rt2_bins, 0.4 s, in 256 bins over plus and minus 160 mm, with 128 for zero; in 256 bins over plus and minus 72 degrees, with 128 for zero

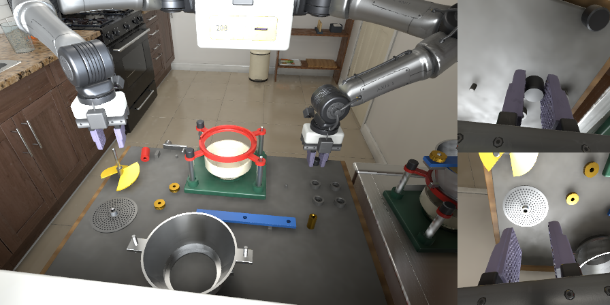R 530 -257 198, 0 0 -100, -26 97 0, 34. L 380 236 67, 0 0 -100, -8 100 0, 21. Base. Camera 1001 64 549, -79 -9 -61, -12 99 0

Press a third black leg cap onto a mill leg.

0 128 128 128 128 128 128 163 158 80 168 128 128 144 255 128 128 128
